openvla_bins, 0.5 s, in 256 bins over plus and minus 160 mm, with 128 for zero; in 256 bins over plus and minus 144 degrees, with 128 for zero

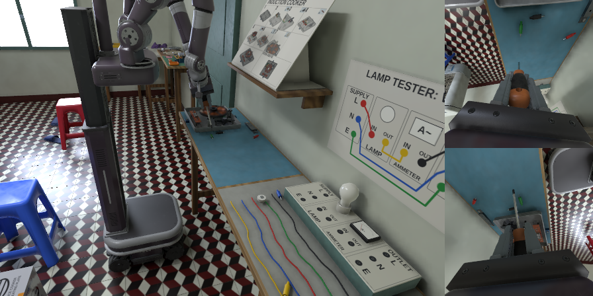R -74 -199 1193, 14 60 79, -97 24 0, 26. L -85 -241 1201, 24 97 5, 97 -24 0, 33. Base. Camera 603, 5 -87 -49

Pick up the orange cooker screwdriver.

127 122 120 128 128 128 131 128 128 128 128 128 128 62 128 128 128
